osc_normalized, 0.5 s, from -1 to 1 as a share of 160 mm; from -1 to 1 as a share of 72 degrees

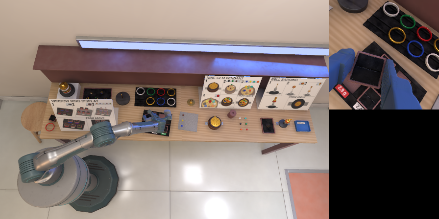R 501 -551 151, 54 25 -80, 45 -89 3, 48. Base. Camera -13 -637 1630, 36 0 -93, 11 -99 4

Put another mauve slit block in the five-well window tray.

[-0.204, 0.044, -0.259, 0.034, -0.025, -0.203, 0.10, 0.000, 0.000, 0.000]
